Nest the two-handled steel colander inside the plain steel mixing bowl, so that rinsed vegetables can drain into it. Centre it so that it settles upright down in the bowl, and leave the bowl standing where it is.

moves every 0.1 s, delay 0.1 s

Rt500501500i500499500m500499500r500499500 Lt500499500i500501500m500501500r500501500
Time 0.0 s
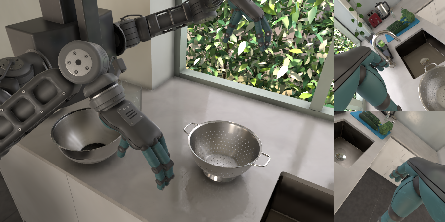C533 R491595352500600500584500446096t515488623i521606624m504606625r487607622e396597348 L560570455501600500416501554096t515512623i521394624m504394625r487393622e537568548

R503502507t500512501i500488501m500488500r500488500 L501504497t500489501i500512501m500512500r500512500
R507506518499501499500t500512501i500486501 L502511491501501501500t500488501i500514501r500512500
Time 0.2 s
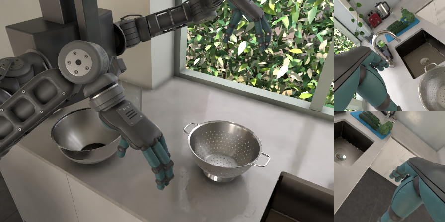C533 R491595353500600500584500446095t515492624i521601625m504603625r487603622e396597348 L561571455501600500416501554095t515509624i521399625m504397625r488397622e537568548

R511511530t500507501i500489500m500488500r500489500 L504518484501501502500t500493501i500511500m500512500r500512500
R514514541499501498500t500506500m500495500 L506524479501501503500t500494500m500505500r500505500
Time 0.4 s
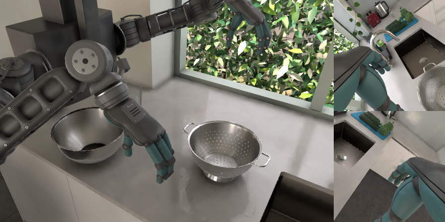C533 R493597359501600499584499446079t515499624i521592625m504594625r487594622e399598349 L561574452499600501416499554079t515501624i521408625m504406625r488406622e538569545

R517514548499501498500t500503500i500499500m500501500r500496500 L507529475502501503500t500494500i500502500m500501500r500503500
R519514552499501498500t500513501i500495501m500499500r500498500 L507531473502501503500t500481500i500509501m500503500
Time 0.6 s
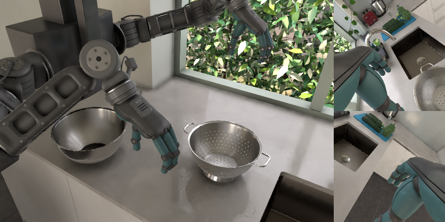C533 R497601370502600498583497445074t515502624i521590625m504592625r488592622e404599349 L563581447496600502417496555074t515498624i521410625m504408625r488408622e539571541

R520514553499502498500t500502500i500499500m500499500 L507530472502502503500t500495500i500503500r500501500
R520514554499502498500t500509500i500495500m500496500e534494507 L507531472502502503500t500504500i500498500m500501500
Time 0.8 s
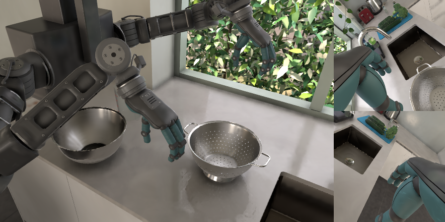C533 R501604381504600497582495444067t515508625i521588626m504592625r488591622e412601351 L564587440494600504417493556060t515488625i521415626m504410625r488409622e539573536

R520514554498501498500t500495499i500503500m500498500e532483507 L507531471502502503500
R520513553498501497500i500503500m500499500e534477510 L507531471502501503500
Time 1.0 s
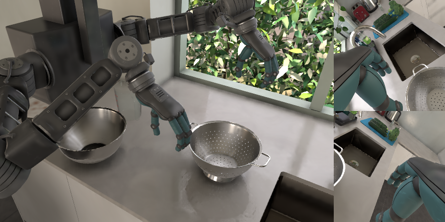C533 R505607393505600496582493443065t515509625i521587626m504590625r488591622e419597353 L566594434492599506419490557070t515495625i521411626m504410625r488409622e540575531

R520514554499501497500e537477514 L508531472502501503500
R519516554499501498500t500498500 L508530473502502503500
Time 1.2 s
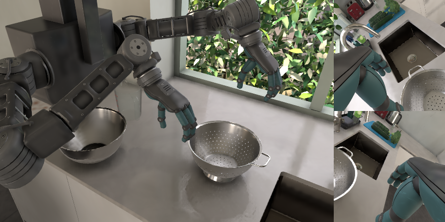C533 R509610405508600494581491442071t515504624i521590626m504590625r488591622e427592356 L567601428489599508419486557072t515497625i521410626m504410625r488409622e540578525

R519517553499501498500e540475523 L507531473502502503500e497509474
R519518553499502498500e538470525 L507531473501501502500e496508475
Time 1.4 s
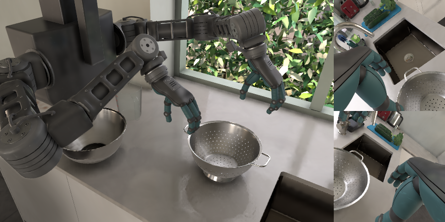C533 R514614417509599493580489442072t515503624i521590626m504590625r488591622e437587361 L569608422487599510421483558072t515497625i521410626m504410625r488409622e539580519

R518519550499502498500e538474531 L506533473501501502500e495510475
R518524550499501498500e538486535 L506534475502501503500
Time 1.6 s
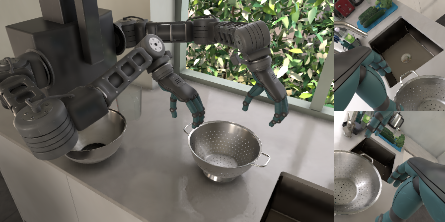C533 R516617425510599492579487441072t515503624i521590626m504590625r488591622e441584364 L570613418485598511421482559072t515497625i521410626m504410625r488409622e538580516

R517526547499501497500e535490537 L506532477502501503500
R515527542499501497500e531494537 L506531479502502502500
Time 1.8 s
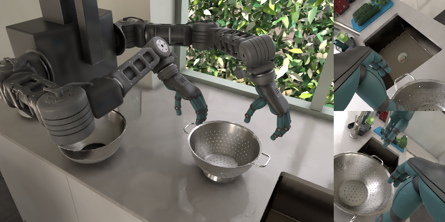C533 R521624438512599491578485440072t515503624i521590626m504590625r488591622e453579376 L571622411482597513422478559072t515497625i521410626m504410625r488409622e536584506

R512524533499501498500 L504526484501501502500
R508520523 L503520489501501501500
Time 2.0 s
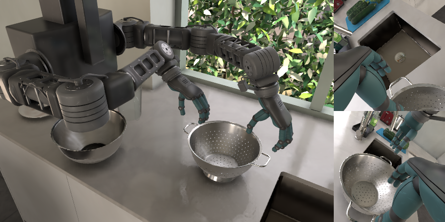C533 R524629446513599489578483439072t515503624i521590626m504590625r488591622e458579383 L572628408481597515424476560072t515497625i521410626m504410625r488409622e534586501

R504513513 L502511494
L500505497500500500500
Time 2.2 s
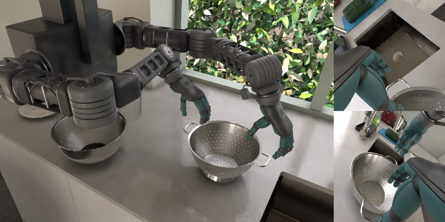C533 R525632449513599489578483439072t515503624i521590626m504590625r488591622e460581386 L573631406481597516424475560072t515497625i521410626m504410625r488409622e533587499

R500501500
hold
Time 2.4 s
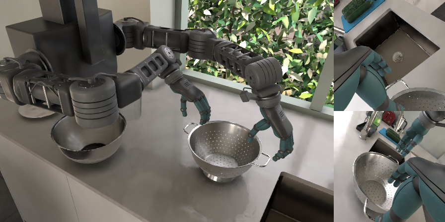C533 R525633449513599489578483439072t515503624i521590626m504590625r488591622e461581386 L573631406480597516424475560072t515497625i521410626m504410625r488409622e533588499

R500500500
R499507501 L501507500
R498518501 L501518501500499500500
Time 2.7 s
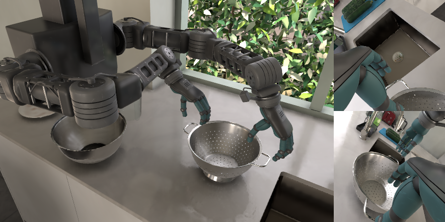C533 R525633449513599490578483439072t515503624i521590626m504590625r488591622e461581386 L573631406480597516424475560072t515497625i521410626m504410625r488409622e533588499

R497526501499499499500 L500527502
R498529501 L500530502
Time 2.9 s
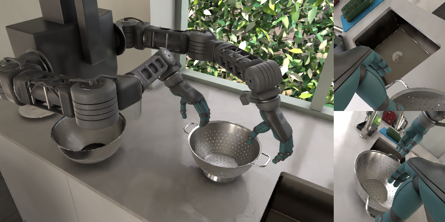C533 R524638449514599489578483439072t515503624i521590626m504590625r488591622e461584386 L573636406480597516423475559072t515497625i521410626m504410625r488409622e533591500

R499525501 L500526501
R500519500 L500519500
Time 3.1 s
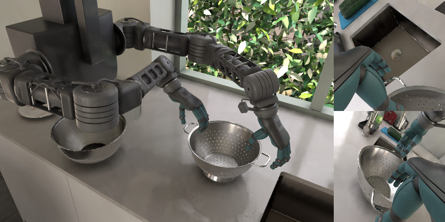C533 R524644449514598489578482440072t515503624i521590626m504590625r488591622e461586387 L573643407480597516423475559072t515497625i521410626m504410625r488409622e534594500

R500510500 L500510500499500500500
R500504500 L500504500
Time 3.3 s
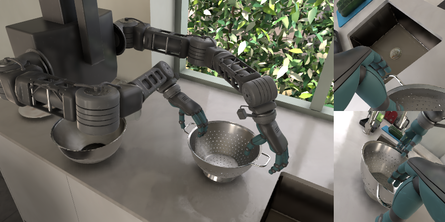C533 R524647449514598489578482440072t515503624i521590626m504590625r488591622e462587387 L573646407480597515423475559072t515497625i521410626m504410625r488409622e534595501

hold
hold
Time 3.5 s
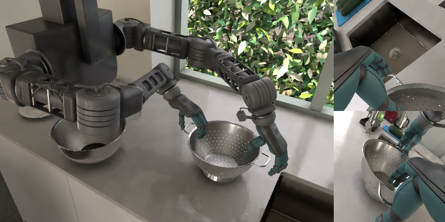C533 R524648449514598489578482440072t515503624i521590626m504590625r488591622e462587387 L573647407480597515423475559072t515497625i521410626m504410625r488409622e534596501

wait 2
Rt500507500i500493500m500493500r500493500 Lt500494500i500506500m500507500r500507500
Rt500512500i500489500m500488500r500488500 Lt500489500i500511500m500512500r500512500
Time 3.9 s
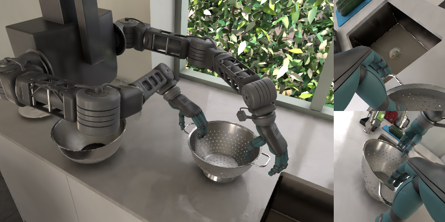C533 R524648449514598489578482440071t515504624i521590626m504590625r488591622e462587387 L573647407480597515423475559071t515497625i521410626m504410625r488409622e534595501

Rt500512500i500489500m500488500r500488500 Lt500489500i500511500m500512500r500512500
Rt500511500i500489500m500488500r500488500 Lt500490500i500511500m500512500r500512500
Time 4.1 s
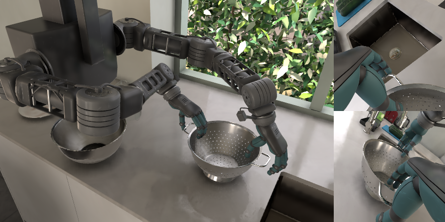C533 R524648449514598489578482440059t515509624i521584626m504584625r488584622e462587387 L573647407480597515423475559060t515491625i521416626m504416625r488416622e534595501

Rt500510500i500488500m500488500r500488500 Lt500491500i500512500m500512500r500512500
Rt500509500i500488500m500488500r500488500 Lt500491500i500513500m500512500r500512500
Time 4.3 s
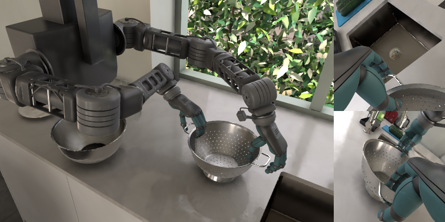C533 R524648449514598489578482440042t515518624i521575626m504574626r488575622e462587387 L573647407480597515423475559043t515484625i521425626m504425625r488425622e534595501

Rt500509500i500487500m500488500r500494500 Lt500490500i500513500m500512500r500512500
Rt500507500i500499500m500499500r500502499 Lt500501500i500506500m500506500r500505500
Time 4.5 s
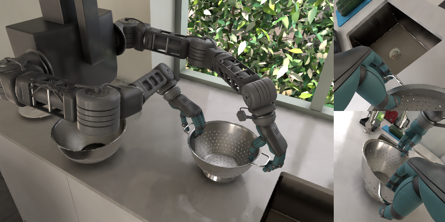C533 R524648449515598489578482440030t515523625i521568626m504567626r487570622e462587387 L573647407480597515423475559031t515480625i521433626m504433626r488433622e534595501

Rt501515496i500492497m500496497r500496499 Lt500498499m500500499r500507500
Rt503530490i499484494m500492496r500494498 Lt501481495i500509497m500502498
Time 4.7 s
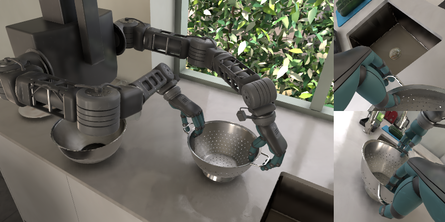C533 R524648449515598489578482440030t515523625i521568626m504568626r487571622e462587387 L573647407480597515423475559028t515480625i521436626m504438626r488437622e534595501

Rt504538484i499476491m500487495 Lt503466489i499517494m500507497r500504500
Rt504534486m501487495r501492498 Lt505458483i499522491m500510496r501507497
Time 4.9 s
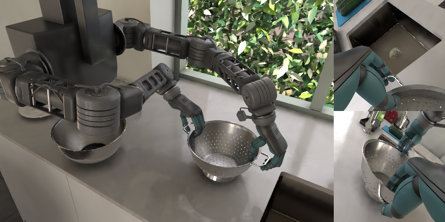C533 R524648449515598488578481440025t516528623i521568625m504567625r487570622e462587387 L573647407480597515423475559025t515478624i521438625m504438624r487439622e534596501

R500498500t503531487i499476491 L501497500r501508497
R500488500m501486495 L501486499t505460483i499523490m500505498
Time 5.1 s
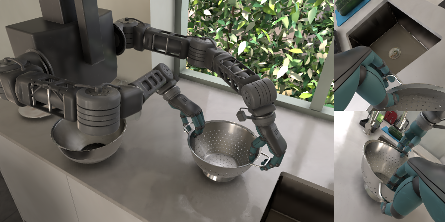C533 R524648449516598488578480441023t516530622i521568625m504567625r488570622e462587387 L573647407479597515424474559020t515476624i522438625m504443622r488440622e534596501

R500475500t502529489 L501473499i498523491
R500460499e496485496 L501459499i496522491e500479501
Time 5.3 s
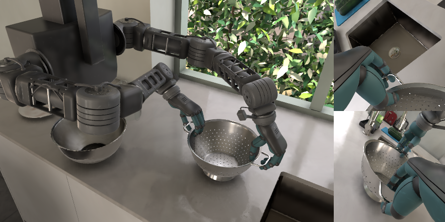C533 R524646449516598488578480441023t516530622i520568625m505567625r488570622e462586387 L573645407479597516424474559019t516476624i524439625m504444622r488441621e533595500

R499450500e497493497 L501449500t504461484e501474501
R498446501e495474498 L499445501t505463485i496521492m501503499e500473501
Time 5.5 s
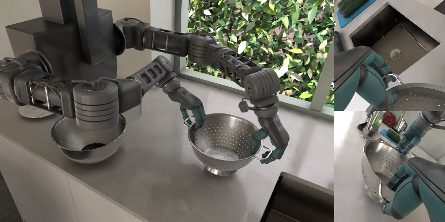C533 R524635449516598487578479441023t516529622i520568625m505567625r488570622e461582386 L572634407479596516424474559019t515475624i523439625m504444622r488441621e533588499

R494448503e492452502 L495447503
R485451507e488442506 L486452506t505464486i498521492
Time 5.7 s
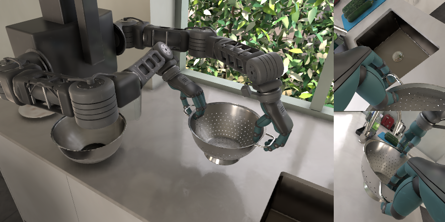C533 R523623450516598487578479441023t515529622i520568625m505567625r488570622e459571386 L572622407479596516424473559019t514475624i522438625m504444622r488441621e533582499

R478461511e486448507 L478460510m500502499
R477478512503501503500e490467506 L477478511t505465487i498520493
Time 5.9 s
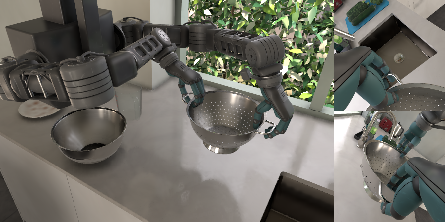C533 R520613451516598487578479441023t515529622i520568625m505567625r488570622e456560388 L568612409479596516424474559019t514475624i521438625m505444622r488441621e534578502

R481494510503501504500e494483504 L481494509
R489500505e497492502 L490500505
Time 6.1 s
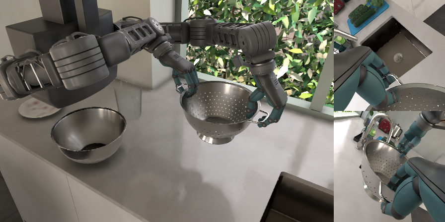C533 R515610454516598488578480440023t515529622i520568625m505567625r488570622e454555389 L563609411479596516424474559019t514475624i520438625m504444622r488441621e535578506

R497500501502501503500e499498500
R500500500503501503500
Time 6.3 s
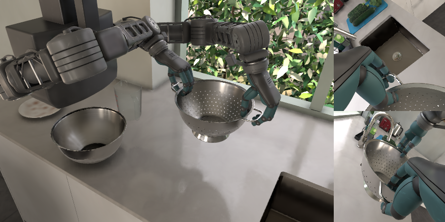C533 R513610454515598488578481440023t515529622i520568625m505567625r488570622e454554390 L561609412479596516424474559020t514475624i520438625m504444622r488441621e535578506

L501500499
B499500500
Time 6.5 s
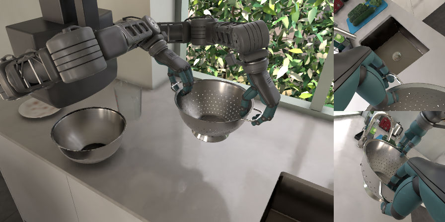C533 R513610454515598489578482440024t515529622i520568625m505567625r488570622e454554390 L561609412478596516424473559020t514475624i520438625m504444622r488441621e535578506

B494500497
B485500492
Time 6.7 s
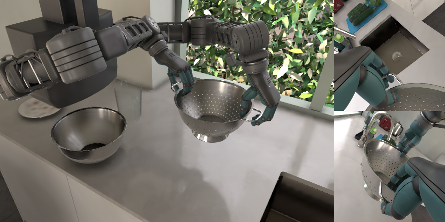C533 R513610454515598489578482440024t515529622i520568625m505567625r488570622e453554390 L561609412479596516424473559020t514475624i520438625m504444622r488441621e535578506

B475500487
B465500482
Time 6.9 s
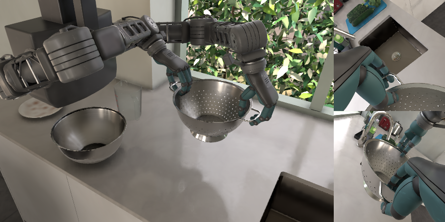C533 R509610455515598489577482439024t515529622i520568625m505567625r488570622e447554392 L557609412479596516425474560020t514475624i520438625m504444622r488441621e531578507

B456499477
B448498473
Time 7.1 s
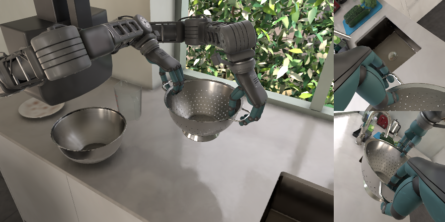C533 R501610457514598488575482437024t515529622i520568625m505567625r488570622e436554396 L548609412479596517427473563020t514475624i520438625m504444622r488441621e524578508

B442497470
B437495468
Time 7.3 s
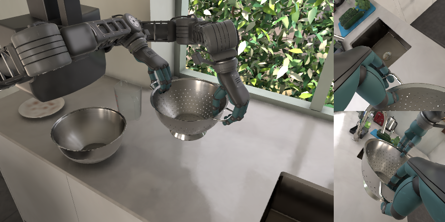C533 R489610459514598488572482433024t515529622i520568625m505567625r488570622e421554401 L534609413480596517429473566020t514475624i520437625m504444622r488441621e514578509

B434493466
B433492465
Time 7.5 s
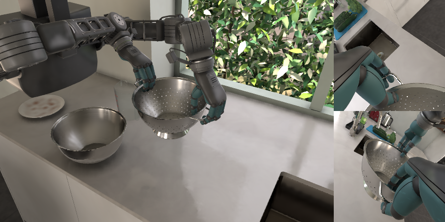C533 R475610462513598487569482430024t515529622i520568625m505567625r488570622e404554408 L517609414481596518433473569020t515475624i520437625m504444622r488441621e502578511

R500500500502501503500 Lt505466487 B434490466
B436488467
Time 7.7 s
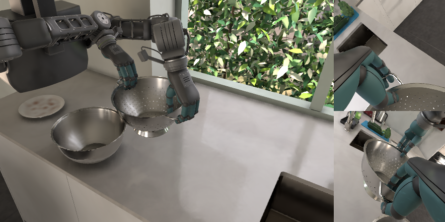C533 R460610466512598487565482426024t515529622i520568625m505567625r488570622e386554415 L499609415482596519437473573020t515475624i520437625m504444622r488441621e489578513

R500500499 B439487468
Rt502529489m500486494 B444487470
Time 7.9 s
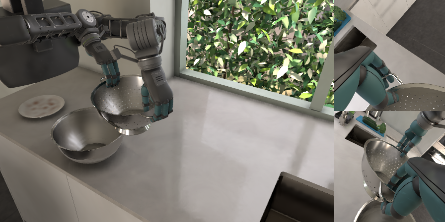C533 R446610469511598486561482423024t515529622i520568625m505567625r488570622e369554422 L482609416483596520440473576020t515475624i520437625m504444622r488441621e477578514

R500500500502500502500 B451488474
B459488478
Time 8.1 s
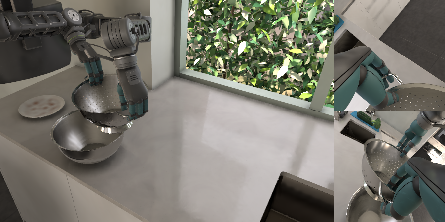C533 R432610472510598485558482420024t515529622i520568625m504567625r488570622e355554428 L467610418484596521444473578020t515476624i520437625m504444622r488441621e467578516

R502499499502501502500 B467489482
B476493486
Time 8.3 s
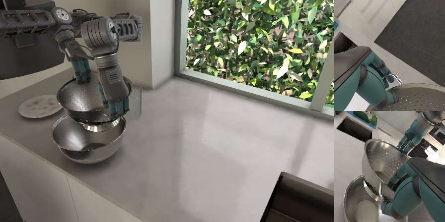C533 R425610474510598485556482419024t515529622i520568625m504567625r488570622e350554430 L458610419484596522446473580020t515476624i519438625m504444622r488442621e463578516

B486496492
hold
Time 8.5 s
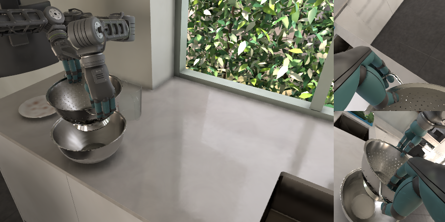C533 R418610476509598484554482418024t515528622i520567625m504567625r488570622e341554434 L449610420485596522448473581020t515476624i519437625m504444622r488442621e456578517

hold
hold
